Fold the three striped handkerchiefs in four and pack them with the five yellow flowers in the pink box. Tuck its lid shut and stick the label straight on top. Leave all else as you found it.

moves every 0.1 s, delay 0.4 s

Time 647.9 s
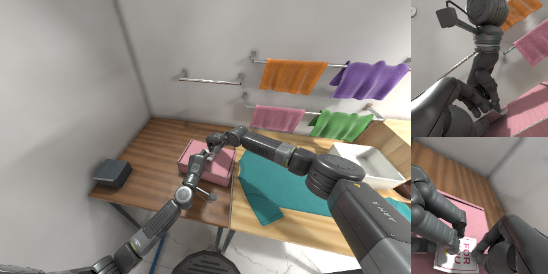C544 R508641375490599510431486571000t508546622i518548624m506543570r490541562l479540556e580580297 L501638360526555580484584448011t515467624i524441625m506440625r490458557l478458553e430633251 E508542

Ri501502501 Lt500500501
Rt505504499i501495498m500500498r500500499l500501499 Lr500499501
Rt505506499i501492497m500500497r500500497l501501497 Lt501498501r500499501
Rt505501500i499498499m500500497 L499499497r500499501
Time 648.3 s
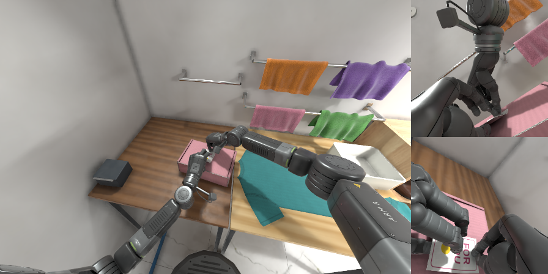C544 R508641375490599510431486571000t509545622i519549625m506543573r490541565l479539558e580580297 L501638360526555580484584448019t515473624i524438625m506438625r490461563l478460558e430633251 E508542

Rt506501501m500500497r500500497l500500498 L498499494t501497500
Rt505499502i498502501m500500499r500500499 L497500490r500500501
Rt506500501m500500501r500500501l500500501 L496499487t500498499
Rt506497502i498504501m500500503r500500502l500500502 L496498485
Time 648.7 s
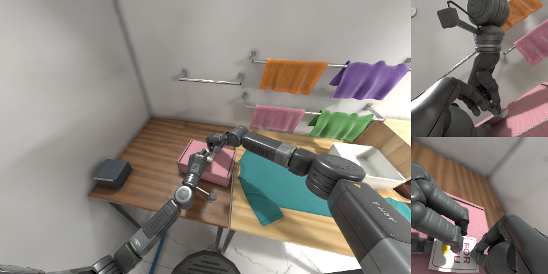C544 R508641375490599510431486571000t509546622i520545624m506543571r490541563l479540557e580580297 L501638360526555580484584448019t515472625i524438625m506438625r490460565l478461559e430633252 E508542

Rt507501501i499499500r500500503 L495497485
Rt506501500i500498499m500500498r500501498l500501498 L495497487t499499500
Rt506500500i501498499 L495497488
Rt506495501i501504501m500500499r500500499l501500500 L495496488
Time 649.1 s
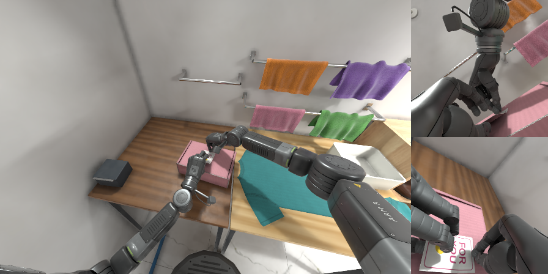C544 R508641375490599510431486571000t509546622i518548625m506543570r490541562l479540556e580580297 L499638356526555580484584448016t516469625i524438625m506438625r490460566l478461559e429633249 E508542

Ri500506502m500500502r500499503l501499502 L494496488500501500500
Rt505497502i500505502m500500504l500499503 L493495489t500501500
Rt504498501i500503501 L493495490500501500500
Rt505499500i501500500m500500501l500500501 L492495489500501500500
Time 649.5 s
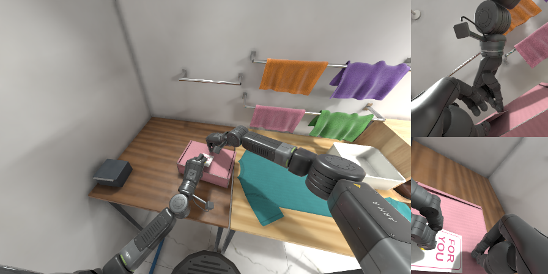C544 R508641375490599510431486571000t508546622i518546624m506543569r490541561l478540555e580580297 L497637351526555580484584448015t515468624i524438625m506438625r490460566l478461559e426633245 E508542

Rt505502499i502497499m500500497r500501498l500500498 L492494489
Rt505503500i501496499 L492494490500501500500
Rt505506499i500493498m500500497r500500497l501501498 L491494491
Rt505506499m500500497r499500497l501501498 L491493491500501500500
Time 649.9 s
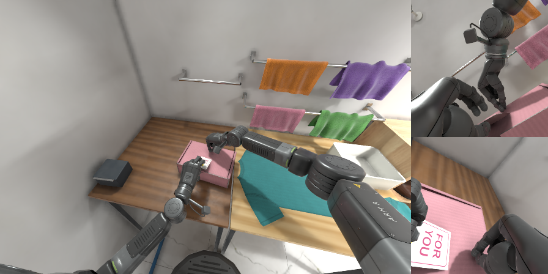C544 R508641375490599510431486571000t509546622i519549625m506543573r490540564l478539558e580580297 L494635347527555579483584448016t515469624i524438625m506438625r490460566l478461559e422632241 E508542

Rt505498501i498502500 L490493491
Rt505505499i499495498m500501498r500501498l500500498 L490492492501501500500
Rt506505499m500501498r500501498l500501498 L491493493
Rt507506499m500500497r500501498 L493494495500501500500
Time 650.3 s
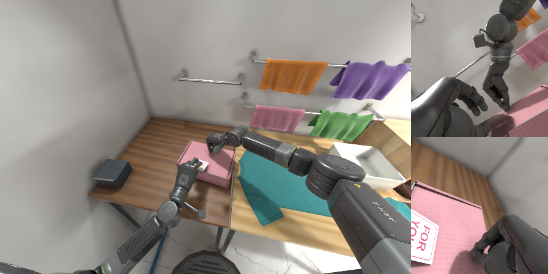C544 R508641375490599510431486571000t510548621i520546624m506543569r490541561l479540556e580580297 L491633343528555579482584448016t515469624i524438625m506438625r490460566l478461559e417630238 E508542

R500501500t506496503i497504501m500500499 L495495497t501500500
Rm500500503r500499503l500499503
Ri498504501m500500506r500499505l500498504
Rm500499506r500499506l501498505
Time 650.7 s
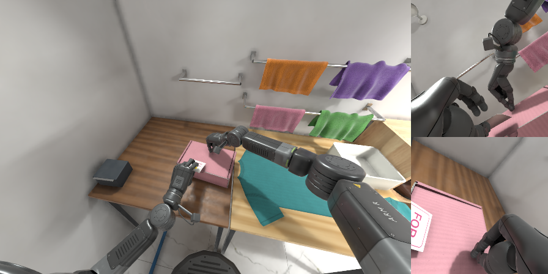C544 R508641375490599510431486571000t509548622i519546624m506544566r490542559l479541553e581580297 L487631340529554579482584449016t515469624i524438625m506438625r490460566l478461559e412628236 E508542

Rm500500505
Rm500500503r500499503l500500502
Rm500500502l500500501
Rt506496501i500504501r500500501l500500501 L501500500
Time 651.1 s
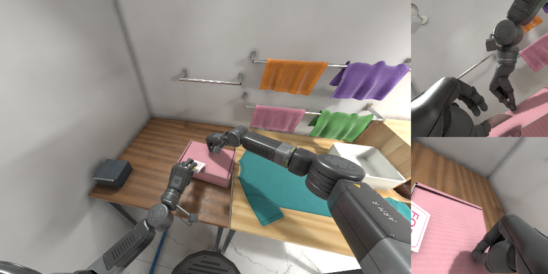C544 R507641375490599510431486571000t508547623i517547624m506544570r490541562l478540556e581580297 L486630340529555579481584449016t516469624i524438625m506438625r490460566l478461559e410627236 E508542

Rm500500501 Lt499500500
Rt506495501 L501500501
Ri500505502
Rt505495502
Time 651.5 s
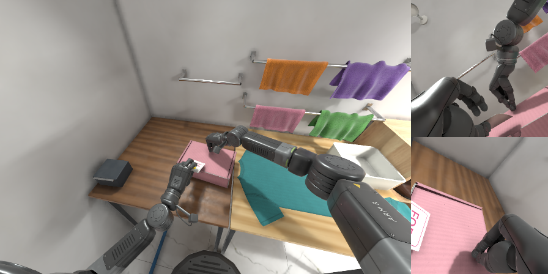C544 R507641375490599510431486571000t508547623i518547624m506544573r490540565l479539559e580580297 L486630340529555579481584449016t516469624i524438625m506438625r490460566l478461559e410627236 E508542

Rt505496501i501504501
Rt505501500i501498499m500500499r500500499l500500499
Rt506506499i501493498m500500497r500500497l501500497
R501500499 L502499500
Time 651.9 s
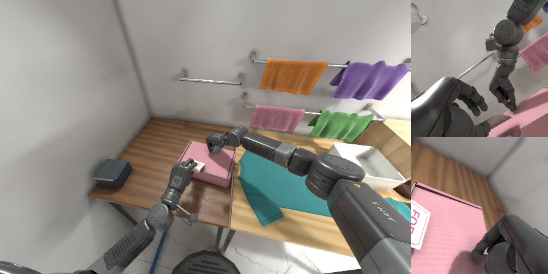C544 R508641375490599510431486571000t508546622i518548625m506544574r490540566l479539559e580580297 L486630340529555579481584449016t515469624i524438625m506438625r490460566l478461559e411627236 E508542

R501499499t506506499i500495498m500500497r500500497l501501497 L503499502
R500496500m500500497r500500497l501501498 L504498505
R500494500t506505499i499495498m500500497r500500497l500500498 L505497506500499501500
R500492500t507505499m500500497r500500497l500500498 L507496507
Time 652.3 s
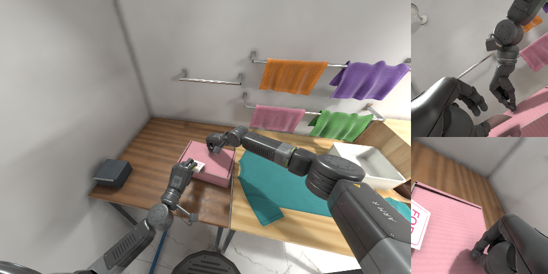C544 R508641375490599510431486571000t509547622i520546624m506544572r490540564l479539557e580580297 L486630340529555579481584449016t515469624i524438625m506438625r490460566l478461559e411627236 E508542

R501493500m500500497r500500497l500500498 L507497507t501500500
R500493499500500500500t506496502i498505501m500500498r499502499l500501500 L507497508
R500494499t506495502i499506502m500500502r500501503l500500503 L507498507500499500500
R500494499m500500505r500500505l500499504 L508498507
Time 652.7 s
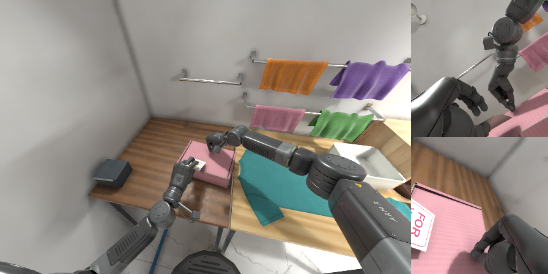C544 R508640375490599510431486571000t509548622i519546624m506544569r490540560l479540554e581580297 L488630342528555579481584449016t515469624i524438625m506438625r490460566l478461559e412628237 E508542

R501495499t506497501m500500506r500499505l500499504 L508499507
R500495498t505497501l500500503 L508499507501499500500
R500495498t505498501i500504501m500500502r500500502 L508499507
R500495498t505498501i501504501 L508500507500499500500t499500500
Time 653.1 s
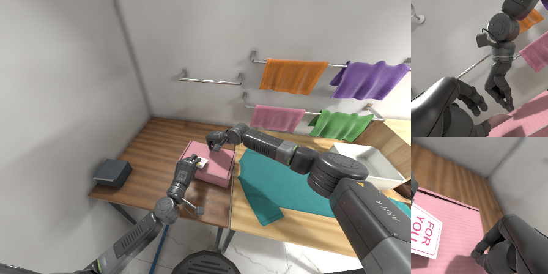C544 R508638375491599510431486571000t508545623i518546624m506544568r490541561l479540555e581579297 L491629345527555579482584448016t515469624i524438625m506438625r490460566l478461559e414629241 E508542

R501495497t505501500i501501501m500500499r500500499l501500500 L508499508500499500500
R501495497i501501501m500500498r500500498l501500498 L508500508
R501496497m500500497r500500497 L508500507500499500500
R501496497t504499500m500500497l500500498 L508499507
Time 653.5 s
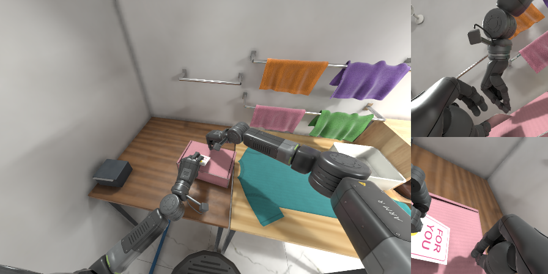C544 R508636375491599510431486571000t508545622i519547624m506544573r490540565l478539559e582578297 L494629348527554580482584449016t516469624i524438625m506438625r490460566l478461559e418630244 E508542

R500497497t503496501i500505502m500500499r500501499 L508500507500499500500
R500497497m500500501r500500501l500500501 L507500507500499500500
R500498497t503498500i500504501m500500502 L506500507
Rt504500500i501501500m500500501r499500500l501500500 L505500507500499500500e510502504
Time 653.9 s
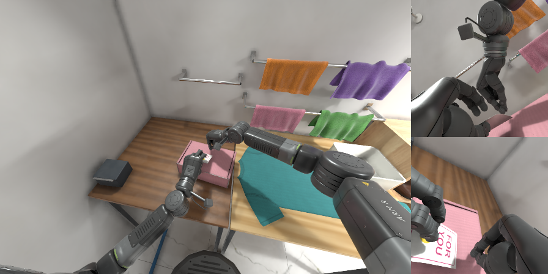C544 R508635374490599510431486571000t509546622i520547624m506544571r490540563l479540557e583577297 L497629351525554580483584448016t515469624i524438625m506438625r490460566l478461559e421631247 E508542

R500498498t503501500m500500499r500501499l500500498 L505500507e511502503
Rm500500498r500501498 L505502508e510502504
Rm500500498 L504503509e507501507
R499500499m500500498 L503506508t501500500e506500505
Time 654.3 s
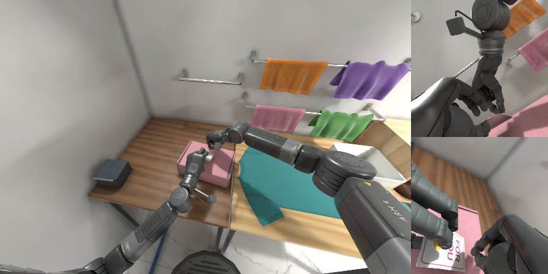C544 R508634373490599510431486571000t509544622i520549625m506544571r490540563l479540557e584577297 L499630354525555580484584448016t515469624i524438625m506438625r490460566l478461559e425632250 E508542

R498500499r500500499 L502506505
R497501499 L501507501
R498502499 L500508498
R498504499l501501499 L499509497
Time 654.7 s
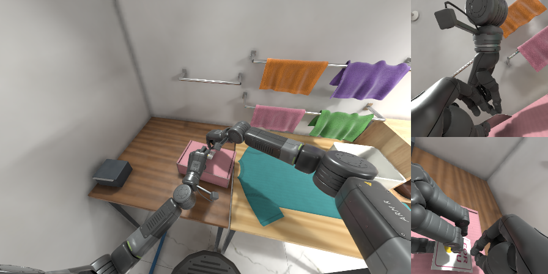C544 R508634373490599510431486571000t510545622i521549625m506544569r490541561l478540556e584577297 L501631358524555580484584448016t515469624i524438625m506438625r490460566l478461559e429633252 E508542

R498505499 L499509497
R498505499 L499507497
R499504499 L499505497t499500500
L499502498
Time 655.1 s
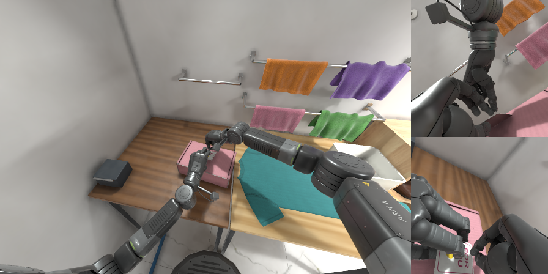C544 R507635373490599510431486571000t510545622i521549625m506544568r490541561l478540555e583577297 L501635359524555580484584448016t516469624i524438625m506438625r490460566l478461559e430633252 E508542

L500501499
R500499499
hold
hold
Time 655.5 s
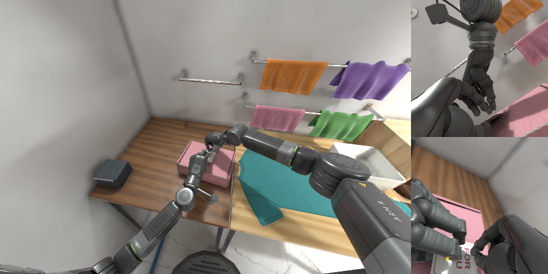C544 R506637373490599510431486571000t510545622i521549625m506544568r490541561l479540555e582579297 L501638358524555580484584448016t515469624i524438625m506438625r490460566l478461559e430633250 E508542

hold
hold
L499498498
hold
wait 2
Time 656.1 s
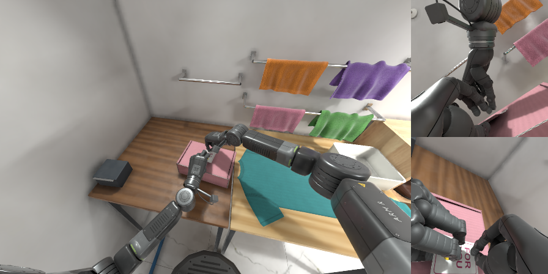C544 R506638373490599510431486571000t510545622i521549625m506544568r490541561l479540555e582579297 L501638358524555580484584448016t515469624i524438625m506438625r490460566l478461559e430633250 E508542

R500501499
R500503499 Lt501500500
R499504498
R499504498
R500504498
